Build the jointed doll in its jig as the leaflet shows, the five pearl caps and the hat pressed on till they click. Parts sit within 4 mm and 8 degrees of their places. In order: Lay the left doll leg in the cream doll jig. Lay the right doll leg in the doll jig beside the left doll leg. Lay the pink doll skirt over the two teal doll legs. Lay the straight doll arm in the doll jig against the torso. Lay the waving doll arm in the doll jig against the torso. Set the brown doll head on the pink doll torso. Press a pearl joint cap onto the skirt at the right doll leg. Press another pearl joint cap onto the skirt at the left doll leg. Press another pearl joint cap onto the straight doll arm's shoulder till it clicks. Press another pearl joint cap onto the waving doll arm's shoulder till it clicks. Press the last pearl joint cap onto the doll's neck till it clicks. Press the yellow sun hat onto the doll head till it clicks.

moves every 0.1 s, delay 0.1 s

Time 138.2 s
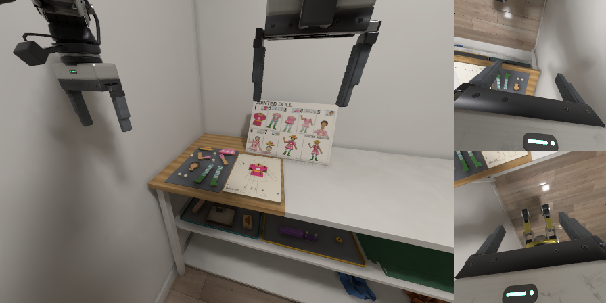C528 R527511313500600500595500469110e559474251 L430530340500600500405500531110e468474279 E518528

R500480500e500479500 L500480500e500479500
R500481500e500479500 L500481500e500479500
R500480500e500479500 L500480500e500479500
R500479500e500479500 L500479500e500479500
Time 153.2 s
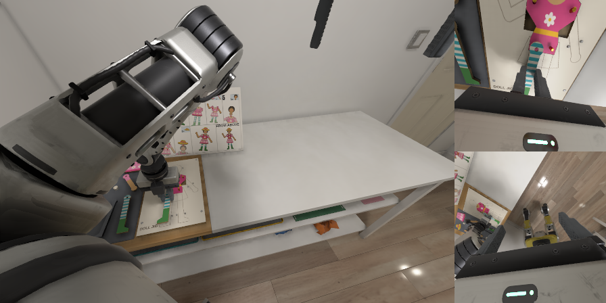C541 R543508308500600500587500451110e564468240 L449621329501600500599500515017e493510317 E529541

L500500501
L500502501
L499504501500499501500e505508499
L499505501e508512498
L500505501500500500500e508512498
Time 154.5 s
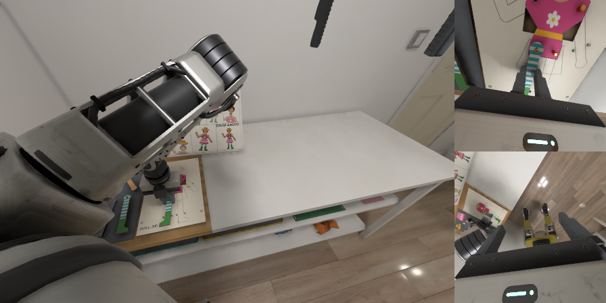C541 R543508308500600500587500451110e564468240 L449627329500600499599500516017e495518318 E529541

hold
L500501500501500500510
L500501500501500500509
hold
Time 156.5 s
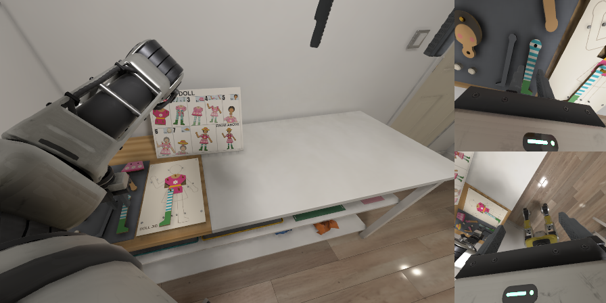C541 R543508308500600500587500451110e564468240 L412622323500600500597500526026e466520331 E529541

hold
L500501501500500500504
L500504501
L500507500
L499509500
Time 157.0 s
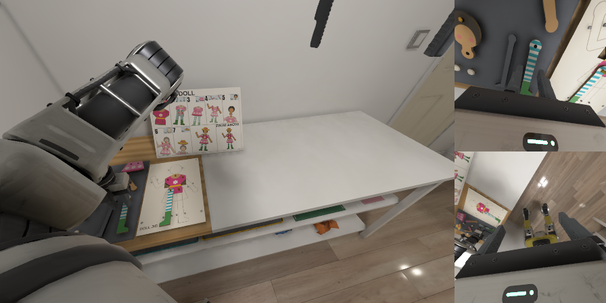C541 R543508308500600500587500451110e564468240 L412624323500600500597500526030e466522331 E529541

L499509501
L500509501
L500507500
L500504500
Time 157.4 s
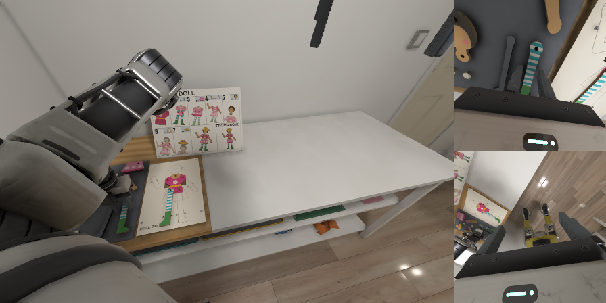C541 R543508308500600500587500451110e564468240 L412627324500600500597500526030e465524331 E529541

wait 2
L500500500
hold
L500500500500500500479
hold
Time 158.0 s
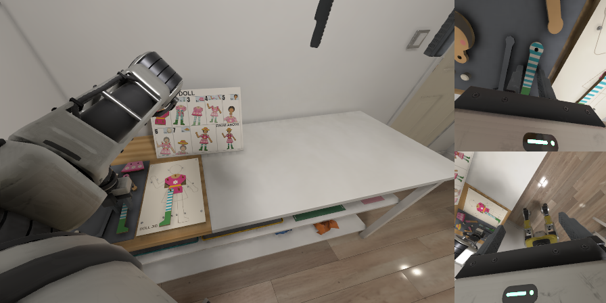C541 R543508308500600500587500451110e564468240 L412628324500600500597500526030e465525331 E529541

hold
hold
L500499500
L500494500
L501488500
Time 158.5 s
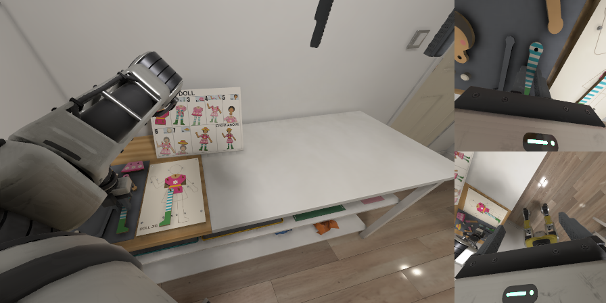C541 R543508308500600500587500451110e564468240 L412628324500600500597500526017e465524331 E529541

L505479501
L512474502
L529479505
L546489508
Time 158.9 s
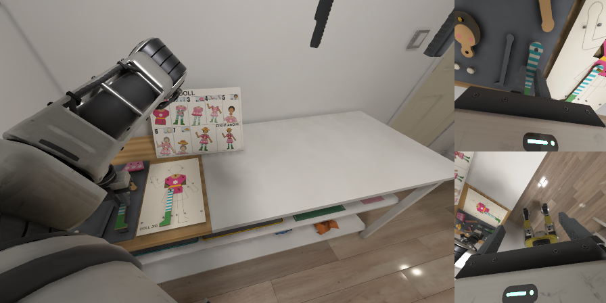C541 R543508308500600500587500451110e564468240 L414620324500600500597500526017e469518330 E529541

L557496510e546483478
L561499511e544485475
L557500511
L551501510
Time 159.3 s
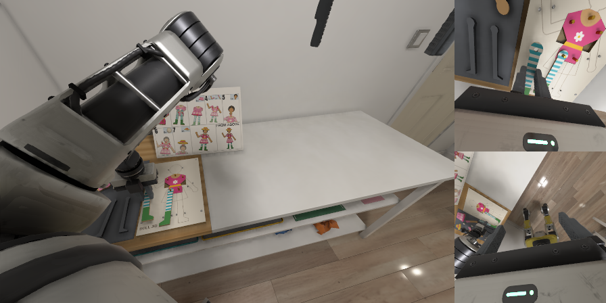C541 R543508308500600500587500451110e564468240 L437617328499600500597501526017e488511320 E529541

L542504507
L532507506
L519510503
L508510501
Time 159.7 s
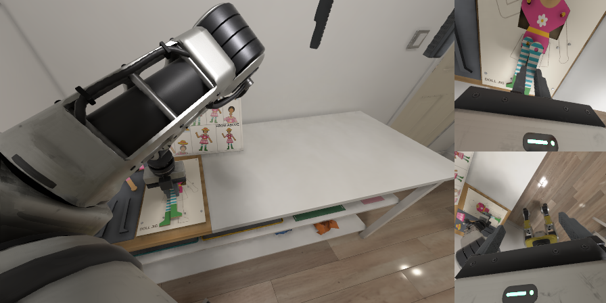C541 R543508308500600500587500451110e564468240 L456619331500600500597500526017e501511311 E529541

L502506501
hold
hold
hold
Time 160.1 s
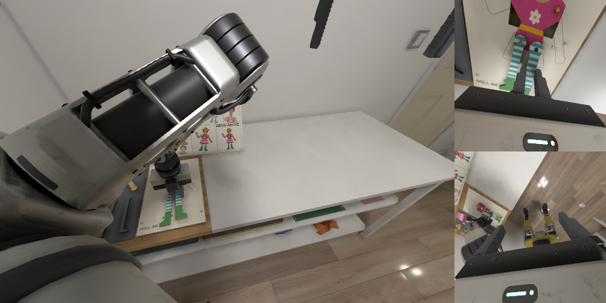C541 R543508308500600500587500451110e564468240 L458621331500600500597500526017e501512312 E529541

L500501500
L500503500
L500505500
L500506500
L500506500
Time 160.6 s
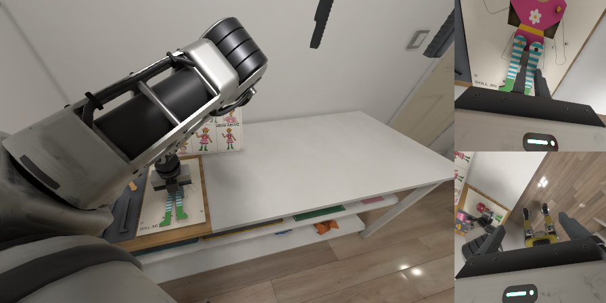C541 R543508308500600500587500451110e564468240 L458623331500600500597500526017e501513312 E529541

L500506500
L500506500
L500505500
L500505500
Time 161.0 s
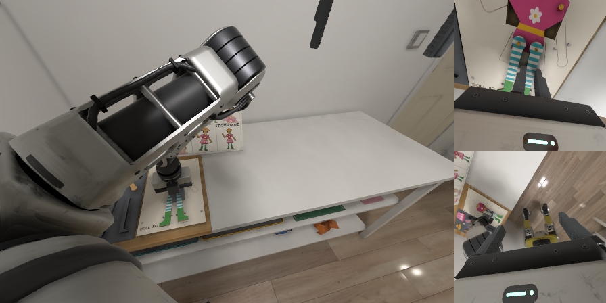C541 R543508308500600500587500451110e564468240 L458626331500600500597500526017e500516313 E529541

L499506500
L499505500
L500502500
hold
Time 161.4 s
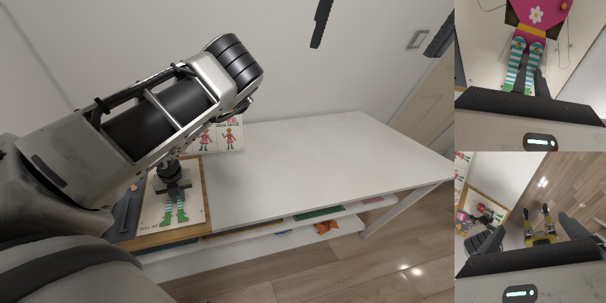C541 R543508308500600500587500451110e564468240 L457627331500600500597500526017e500517314 E529541

hold
L500501500500500500510
L500501500500500500508
hold
hold
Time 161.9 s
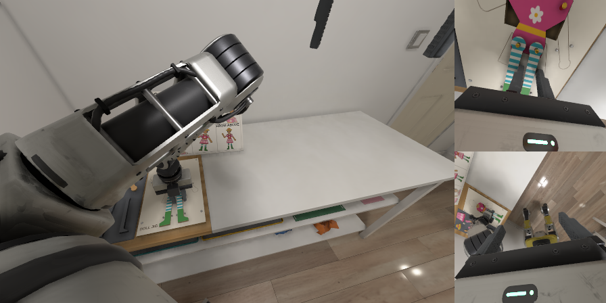C541 R543508308500600500587500451110e564468240 L457628331500600500597500526025e500517314 E529541

L500497500e498495500
L500491500
L497482502500498500500
L491474507500495500500
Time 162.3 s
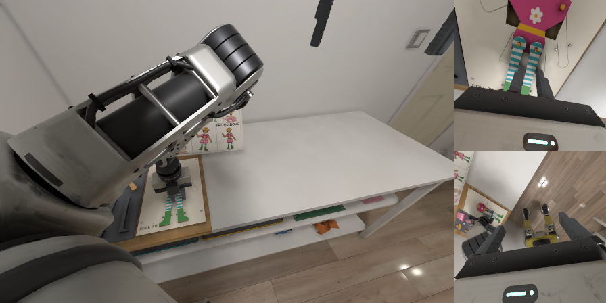C541 R543507308500600500587500451110e564468240 L457623332500600500596500527025e500513313 E529541

L478477516500487500500
L463488526500476500500
L453497533500468500500
L451500534500464500500
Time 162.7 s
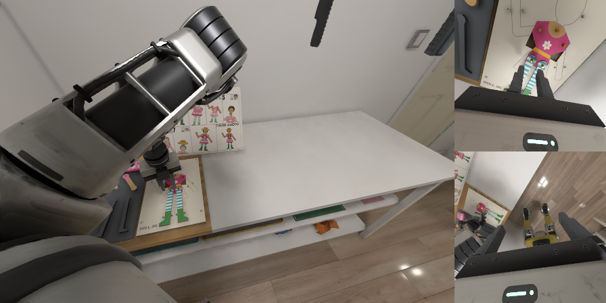C541 R543507308500600500587500451110e564468240 L446617340500600500587500550025e494510316 E529541

L453500533500462500500
L455499532501461500500
L455500532501460500500
L454500533500460500500
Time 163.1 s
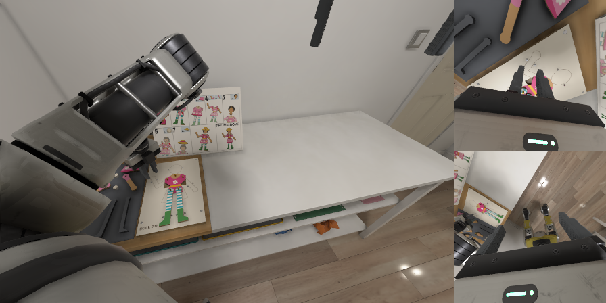C541 R543507308500600500587500451110e564468240 L423617356500600500539500592025e475520328 E529541

L454500533500462500500
L455500532501466501500
L460503529501473501500
L468508524501480500500
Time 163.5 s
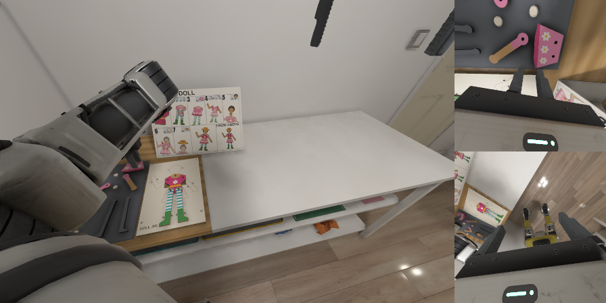C541 R543507308500600500587500451110e564468240 L404617370500600499491501600025e458531332 E529541

L478511516501488500500
L490513508501495500500
L498510503
L500505501
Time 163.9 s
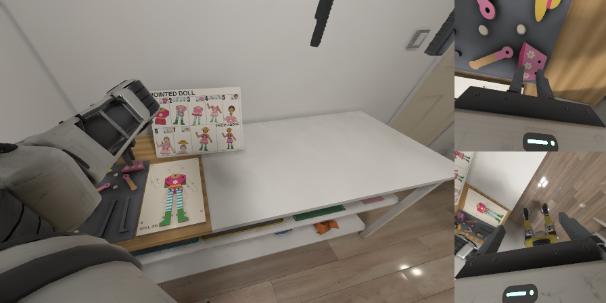C541 R543507308500600500587500451110e564468240 L398621374500600500480500598025e450536332 E529541

hold
hold
hold
L501501500500499500540
L501502500500499500540
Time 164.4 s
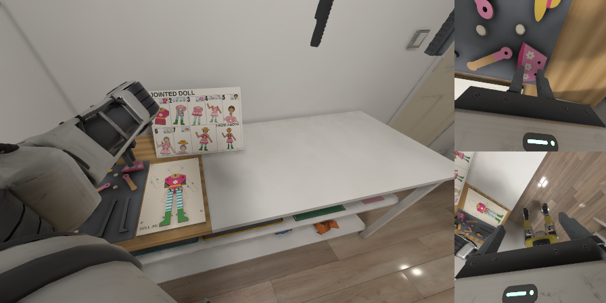C541 R543507308500600500587500451110e564468240 L398622374500600500480500598030e449537332 E529541

L500502500500500500522
L499502500
L498505500
L499509500
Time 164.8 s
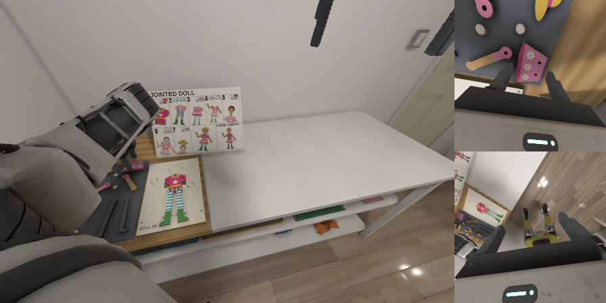C541 R543507308500600500587500451110e564468240 L398623374500600500480500598068e449538332 E529541

L499510500
L500509500
L500506500
L500504500
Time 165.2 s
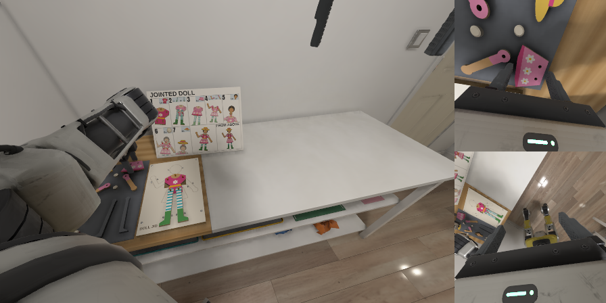C541 R543507308500600500587500451110e564468240 L398627374500600500480500598068e448541332 E529541

hold
L500501500
hold
hold
L500500500500500500480
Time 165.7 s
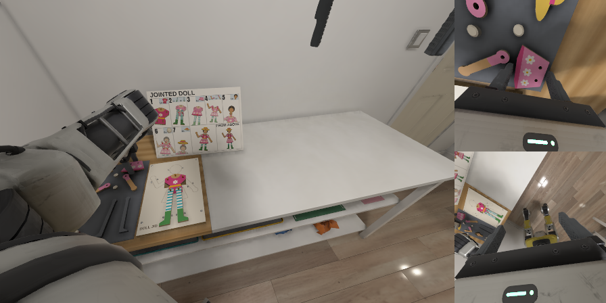C541 R543507308500600500587500451110e564468240 L398628374500600500480500598068e447541332 E529541

hold
hold
hold
L500499500
L500494500
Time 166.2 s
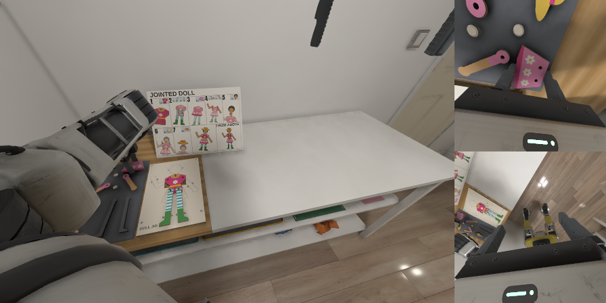C541 R543507308500600500587500451110e564468240 L398628374500600500480500598057e448541332 E529541

L501487499
L505477497
L513472492
Re500499500 L529479482e535470500
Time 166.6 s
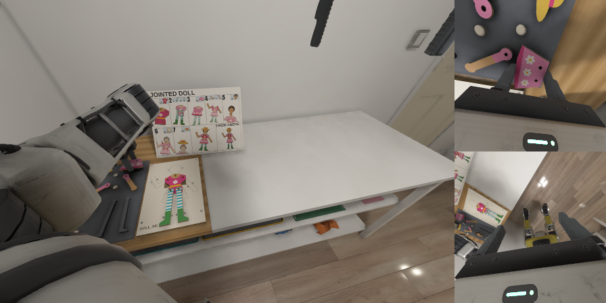C541 R543507308500600500587500451110e564468240 L399621373500600501480499598057e453534333 E529541

L543490472
L552497466
L555500463
L556501463
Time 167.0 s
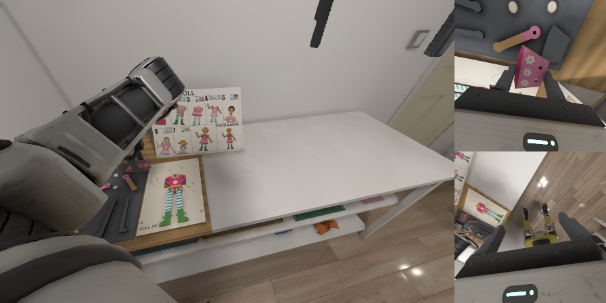C541 R543508308500600500587500451110e564468240 L415617363500600501479499598057e469525331 E529541

L556501463
L553501465
L547501469
L539504475e528489479
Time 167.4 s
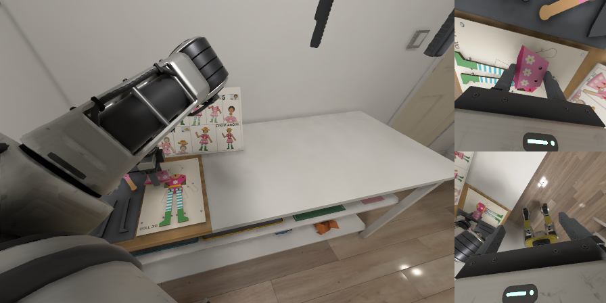C541 R543508308500600500587500451110e563468240 L441617345499600501480499598057e494517318 E529541

L530507480e520495484
L518510488
L508511495
L502508499
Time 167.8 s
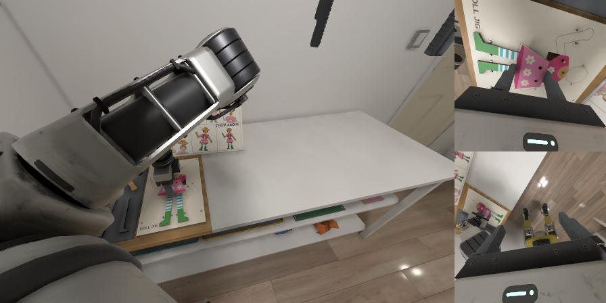C541 R543508308500600500587500451110e563468240 L451619338500600500480500598057e499516314 E529541

hold
hold
hold
L500501500
L500502499
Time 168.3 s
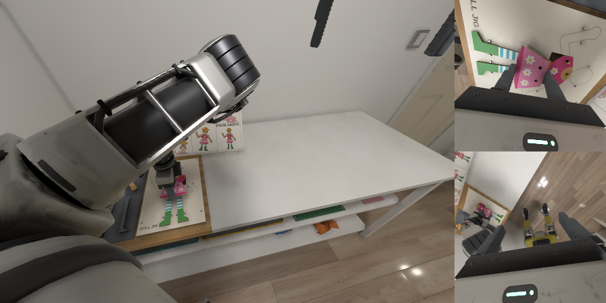C541 R543508308500600500587500451110e564468240 L452621338500600500480500598057e499517314 E529541

L500504499
L499505499
L500506500
L500505500
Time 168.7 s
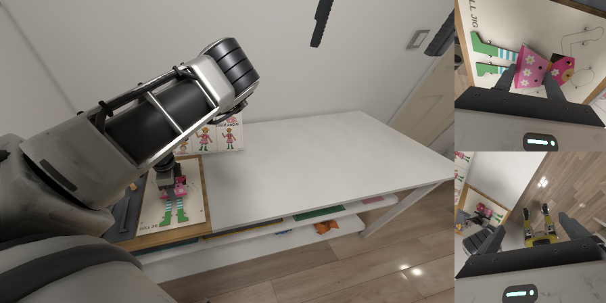C541 R543508308500600500587500451110e564468240 L452623338500600500480500598057e499519315 E529541

L500505500
L500505500
L500504500
L500502500
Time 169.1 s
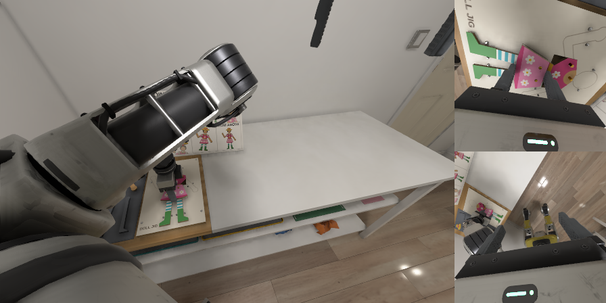C541 R543508308500600500587500451110e564468240 L452625338500600500480500598057e499520315 E529541

hold
hold
L500501500500500500510
L500501500500500500509
hold
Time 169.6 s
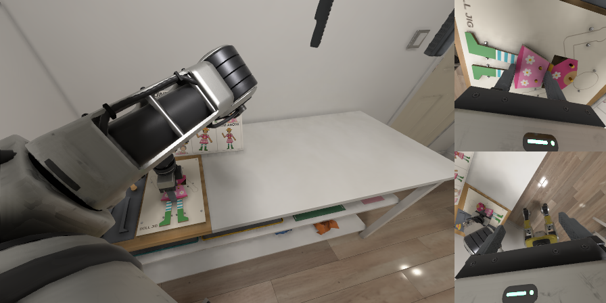C541 R543508308500600500587500451110e564468240 L452626338500600500480500598067e499520316 E529541

hold
L500496500
L499490501
L493483503500503500500
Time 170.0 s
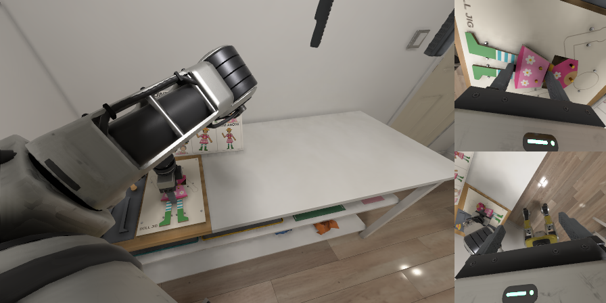C541 R543508308500600500587500451110e564468240 L452625338500600500480500598066e499519315 E529541

L484478505500508500500
L469481510500516500500
L452491516500526500500e464501524
L442499520500534500500
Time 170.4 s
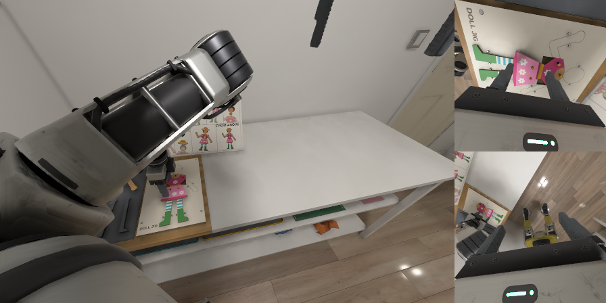C541 R543508308500600500587500451110e563468240 L442617341500600500497500600066e491516321 E529541

L439501520500538500500
L441500520500538500500
L443499519500536500500
L450502517500529500500
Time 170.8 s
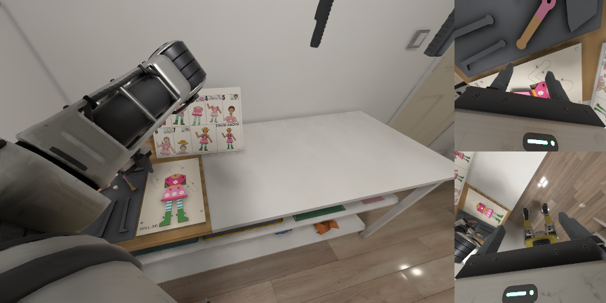C541 R543508308500600500587500451110e564468240 L419617349501600500544500590066e475521328 E529541

L459508513500521501500
L473511509501512501500
L487513505501505500500
L496510502
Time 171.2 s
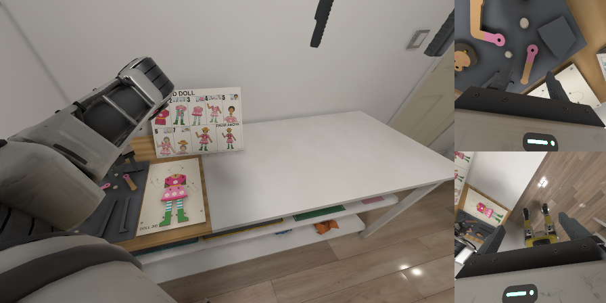C541 R543508308500600500587500451110e564468240 L401620355500600500571500570066e458528332 E529541

L500505501
hold
hold
hold
